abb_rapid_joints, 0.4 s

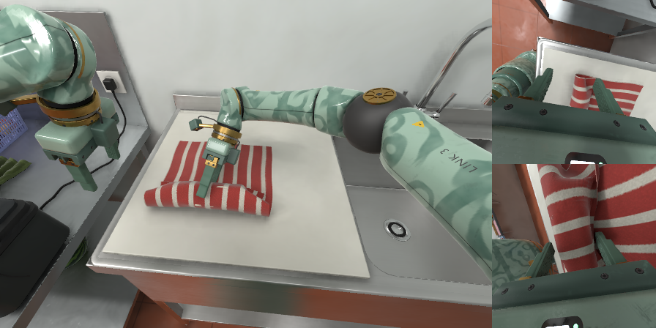R joints 93 7 -107 53 -68 96 -62, 483 19 62, -52 45 -73, 73 -21 -65, 72. L joints 100 39 -82 107 139 -136 11, 469 200 182, 6 17 -98, 96 -28 1, 70. Torso joints 337. Base. Head -10 46. Camera 146 -14 480, 68 -13 -72, -18 -98 0
T_ROB_R: MoveAbsJ [93.0,7.0,-107.3,53.1,-67.6,96.1,-61.6], vmax, fine, tool0;
T_ROB_R: g_MoveTo 71.8;
T_ROB_L: MoveAbsJ [100.0,39.2,-81.9,106.6,139.1,-135.8,10.8], vmax, fine, tool0;
T_ROB_L: g_MoveTo 70.1;
Set_torso [337.5];
Set_base [0.0,0.0,0.0];
Set_head [-10.4,45.8];

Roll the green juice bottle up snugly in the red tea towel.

T_ROB_R: MoveAbsJ [103.4,14.4,-111.1,85.0,-82.8,66.2,-29.0], vmax, fine, tool0;
T_ROB_R: g_MoveTo 82.0;
Set_head [-10.2,45.8];
